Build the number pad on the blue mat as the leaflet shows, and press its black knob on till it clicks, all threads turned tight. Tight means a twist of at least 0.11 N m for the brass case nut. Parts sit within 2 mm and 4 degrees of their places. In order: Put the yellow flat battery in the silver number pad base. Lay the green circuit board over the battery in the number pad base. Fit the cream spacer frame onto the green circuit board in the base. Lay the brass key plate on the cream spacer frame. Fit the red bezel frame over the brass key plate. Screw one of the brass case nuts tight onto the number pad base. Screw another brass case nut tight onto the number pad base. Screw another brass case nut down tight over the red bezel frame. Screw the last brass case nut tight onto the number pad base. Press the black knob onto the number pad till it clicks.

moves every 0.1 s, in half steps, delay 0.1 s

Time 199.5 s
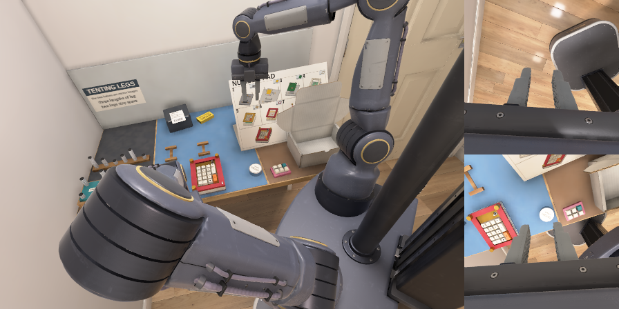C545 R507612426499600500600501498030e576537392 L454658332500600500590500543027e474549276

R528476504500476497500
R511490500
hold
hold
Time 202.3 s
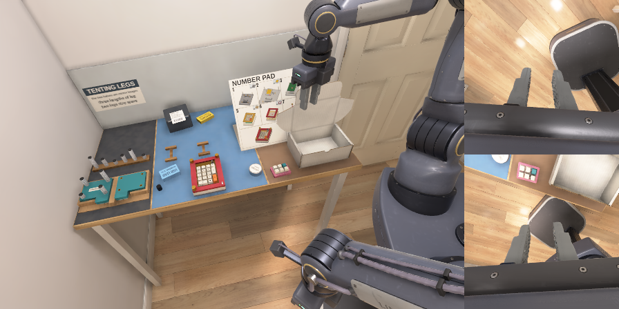C545 R547606397500600500582500558030e624537395 L533658285500600500564500577027e574548243

B435469560
B437471557
B441473554
B444475552
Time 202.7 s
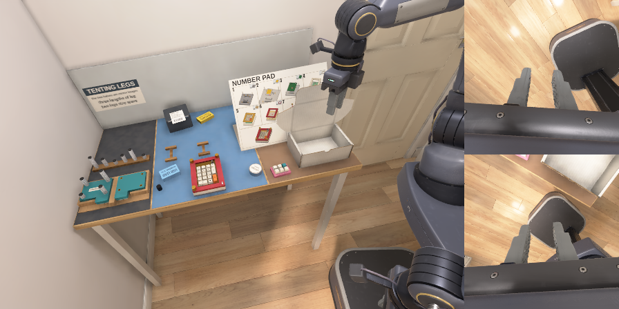C545 R563606389500600500570499571030e639537400 L568658277500600500550500587027e615549242

B449477547
B455480541
B461482536
B468486529
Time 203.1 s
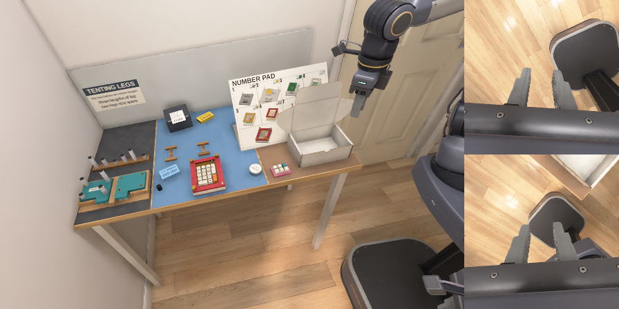C545 R575606385500600500561499579030e651537407 L594658275500600500539500592027e649549247

B474489523
B482493516
B490496509
B496496503
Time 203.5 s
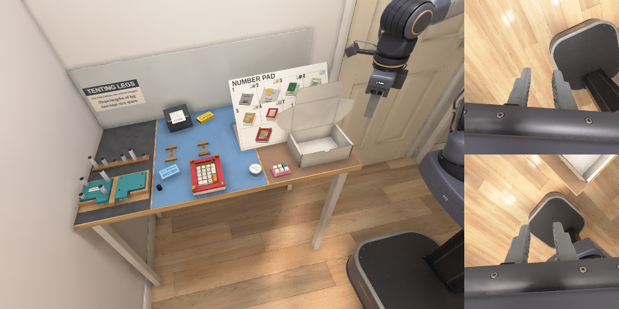C545 R584606384500600500554500584030e656537410 L611658275500600500531500595027e665549251

B498489500
B497477500
B495464500
B493452499
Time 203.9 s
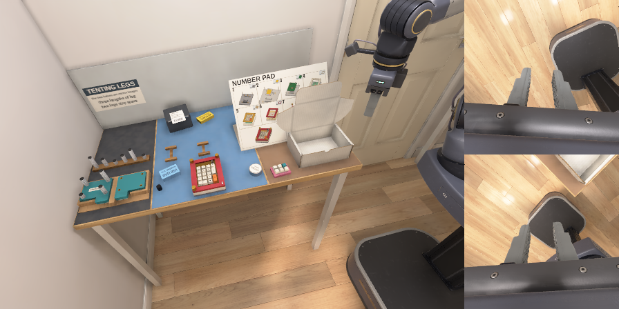C545 R584606387500600501554499584030e656537415 L612659278500600501530499595027e666549255

B491443499
B490436499
B489433500
B490435500
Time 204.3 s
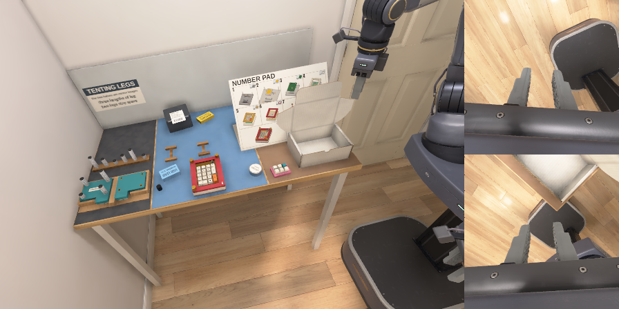C545 R583606410500600500554499584030e655538438 L611659302500600500531500595027e665549278

B490438499
B491443499
B492451499
B494462500
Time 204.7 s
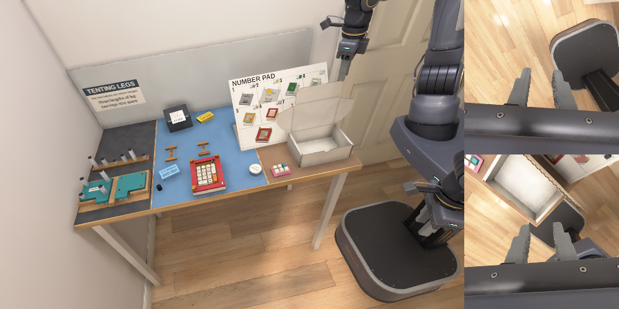C545 R581606437500600500554500584030e654537464 L609658328500600500531500595027e663549304

B496475500
B498489500
hold
hold
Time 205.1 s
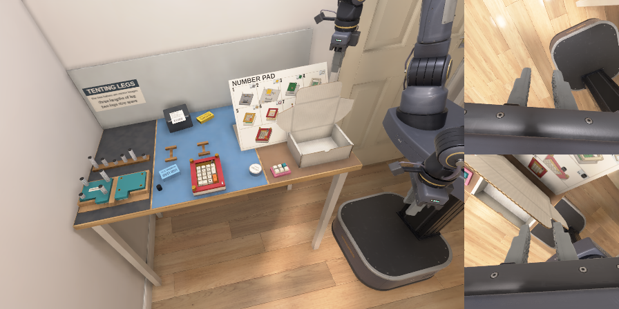C545 R581606449500600500554500584030e653537475 L608658340500600500531500595027e663549315

hold
hold
hold
hold
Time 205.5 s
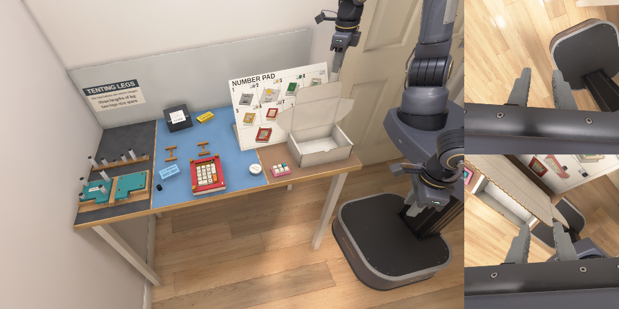C545 R581606448500600500554500584030e654537475 L608658339500600500531500595027e663549315

hold
R496504528500502500500
R490508559500504500500
R484512587500506500500
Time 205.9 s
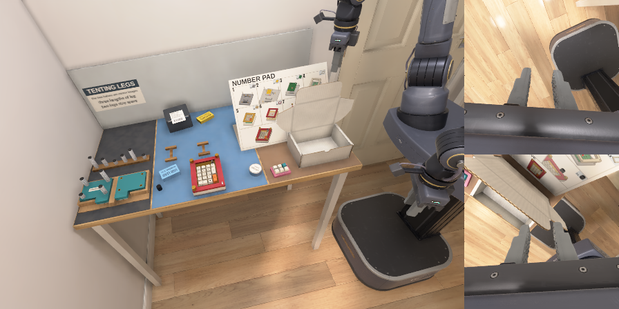C545 R580607452501600500555499584030e654538475 L609658339500600500531500595027e663549315

R481514597500508500500
R479516603500508500500
R479518605500508502500
R479520605500510502500
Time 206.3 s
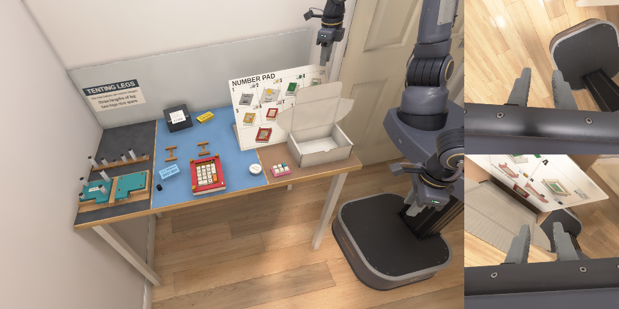C545 R575610472501600500559500581030e653538477 L608658339500600500531500595027e663549315

R479522603502510500500
R479526603502508500500
R479534597500506500500
R484554585500504502500
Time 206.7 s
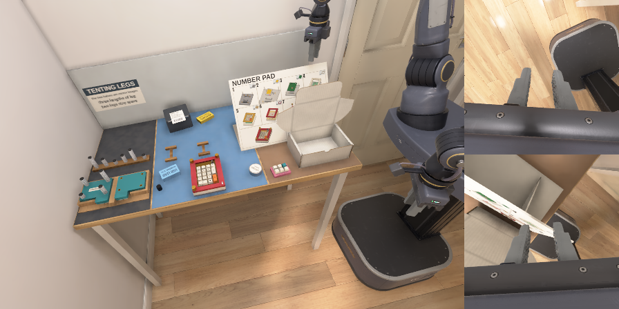C545 R571615493501600500564500577030e646539475 L608658339500600500531500595027e663549315

R485572569
R488586559
R488590551
R491592547
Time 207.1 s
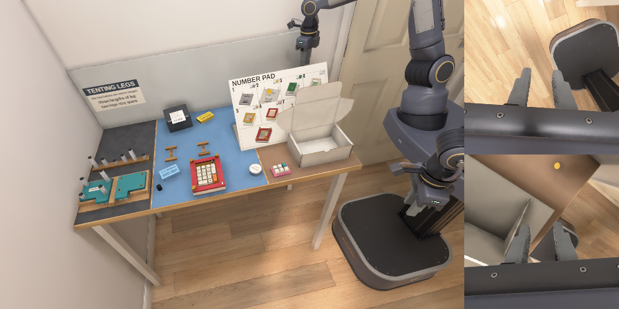C545 R567631507500600500565500576030e635543475 L608658340500600500531500595027e663549315

R491588541
R493588540
R494586536502498500500
R494582532
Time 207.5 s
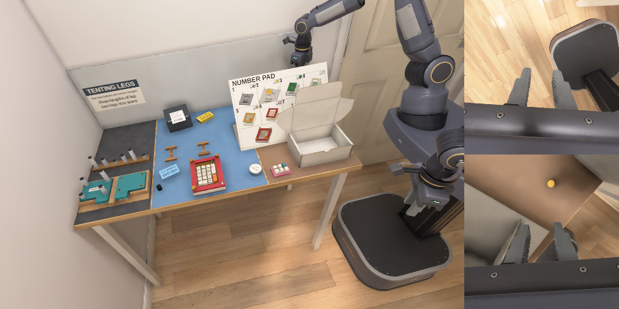C545 R565650516500600500565500576030e623550478 L608658340500600500531500595027e663549315

R494584532500498502500
R494586532500498502500
R494582532
R494572524
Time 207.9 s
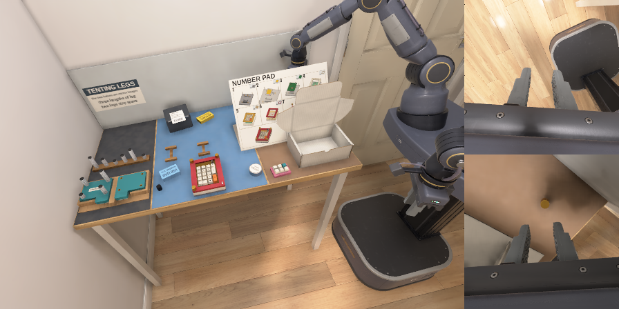C545 R564667522500600500564500577030e613559482 L608658340500600500531500595027e663548315

R499558514
R502532504
hold
hold
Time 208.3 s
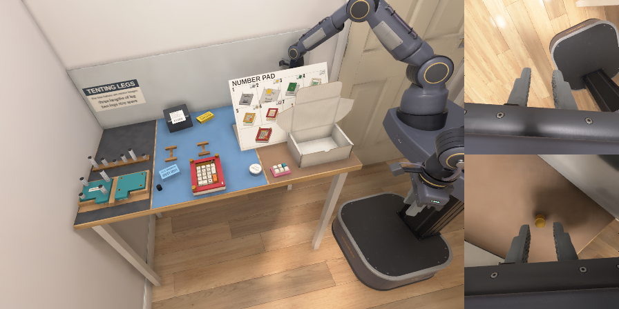C545 R563678525500600500564500577030e607567486 L608658340500600500531500595027e663548315

hold
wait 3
R500496498
hold
hold
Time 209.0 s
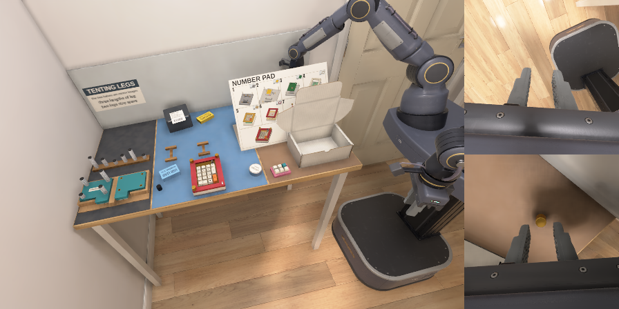C545 R563677525500600500564500577030e607567486 L608658340500600500531500595027e663548315

R502498500
hold
R502508500500498500500
R500524500e484518499
R500534500
R500532500
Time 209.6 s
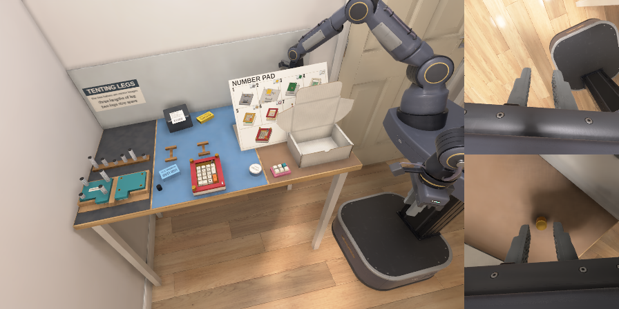C545 R563681525500600500563500578030e606568486 L608658340500600500531500595027e663548315

R502520500
hold
hold
hold
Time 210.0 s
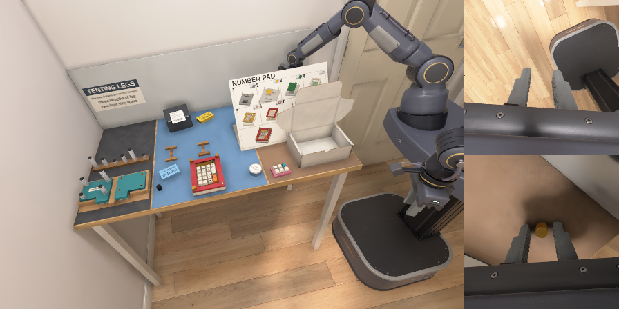C545 R562684525500600500563500578030e604571486 L608658340500600500531500595027e663548315

R502498500500500500478
hold
hold
hold
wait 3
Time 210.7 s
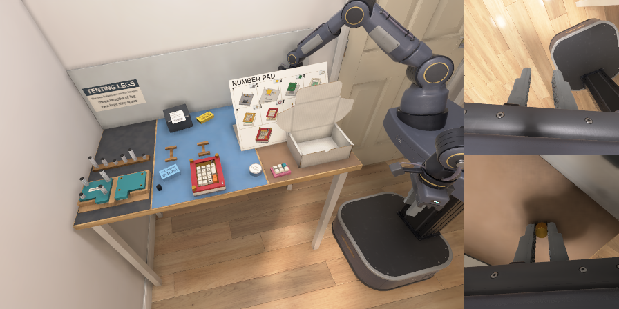C545 R562684525500600500563500578015e604571486 L608658340500600500531500595027e663548315

hold
R502470498
R504440498
R515420489
R530426478500498500500
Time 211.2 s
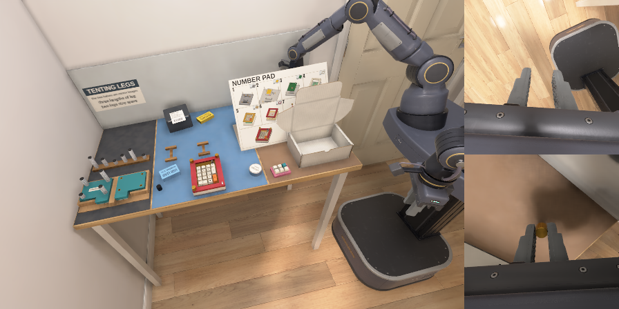C545 R563677525500600500563500578015e606568485 L608658340500600500531500595027e663548315

R553440461
R576458449500498500500
R587458452500502500500
R587446464500506500500
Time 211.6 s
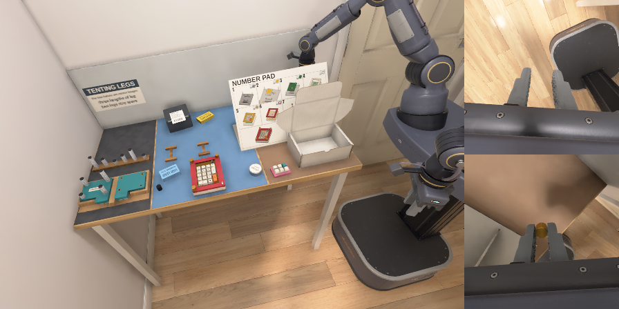C545 R574666517499600501562500578015e617555481 L608658340500600500531500595027e663548315

R586436476498512498500
R586432478498514498500
R584436472500510498500
R583440460
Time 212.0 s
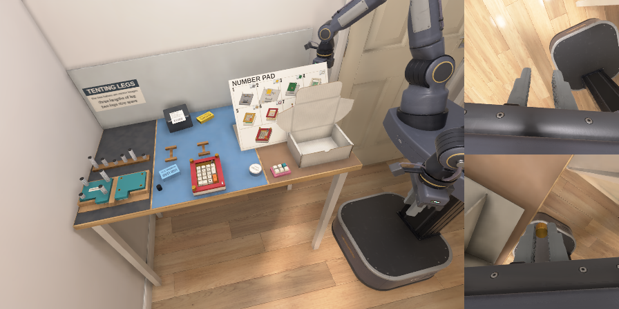C545 R589655512500600500567500574015e637543479 L609658340500600500531500595027e663548315

R576450447500498500500
R564458440500492500500
R550466441500490498500
R535474454500490498500
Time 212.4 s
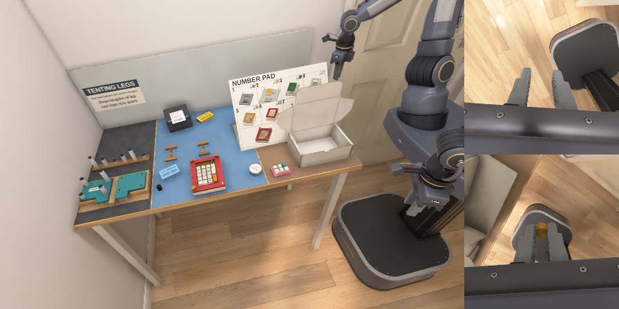C545 R606644500499600501566500575015e666539485 L609658340500600500531500595027e663549315

R518484471
hold
R502498498
hold
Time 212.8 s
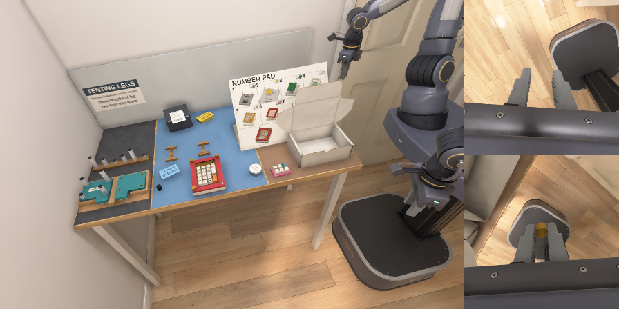C545 R609641495500600501563499578015e675541488 L608658340500600500531500595027e663549315

hold
B501505495
B503513485
B505523473
B507532464
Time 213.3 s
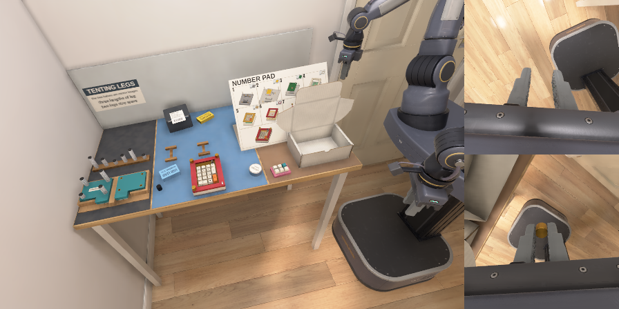C545 R611641495500600500565500576015e676541486 L607658339500600500532500595027e661549314

B510542454
B512549445
B514556436
B516561430
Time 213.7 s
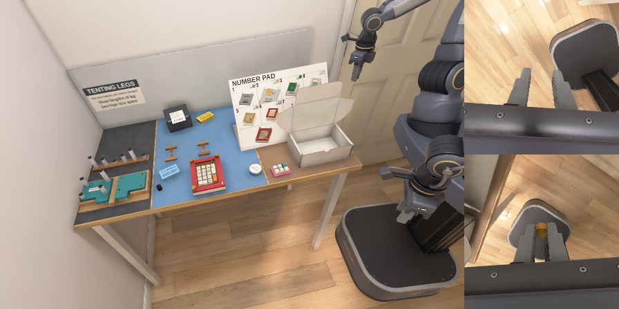C545 R621641488500600500574500568015e686541471 L599658334500600500544500590027e649549302

B517565426
B518569421
B519569420
B519571419
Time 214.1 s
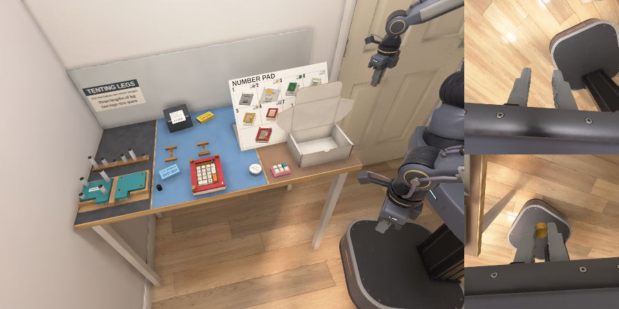C545 R637641474500600500586500551015e697541444 L583658327500600500562500579027e625549286

B519570420
B518567423
B517563427
B515560432
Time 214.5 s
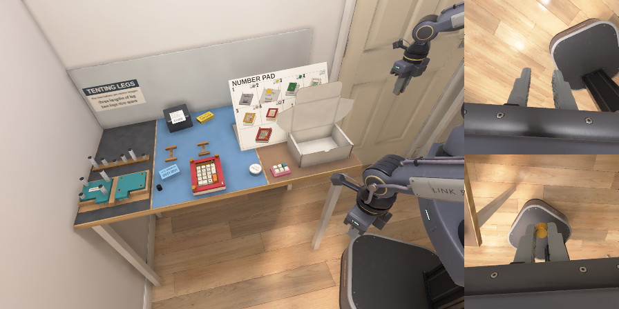C545 R649641457500600500595500533015e702541412 L567658325500600500576500565027e596549275

B513553440
B512546447
B509538456
B506528468
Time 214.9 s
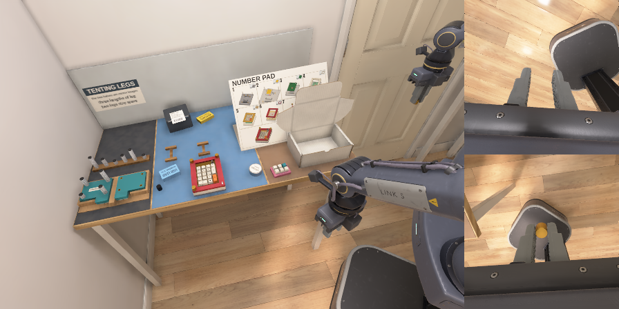C545 R658641438500600500599500512015e701541387 L550658326500600500588500547027e572549271

B504521477
B502510489
B503505497
B508506500
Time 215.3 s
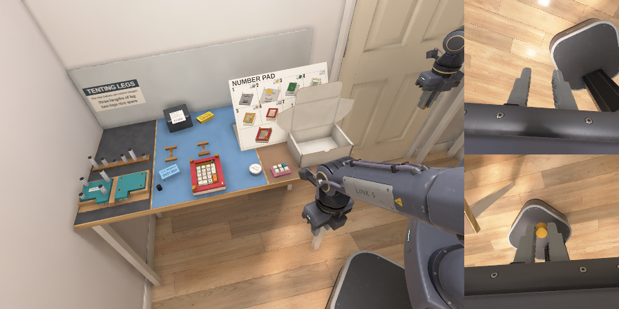C545 R659641431501600500600499506015e699541378 L544659326500600500591500541027e563549270

B515512500
B522519500
B528525500
B535530500
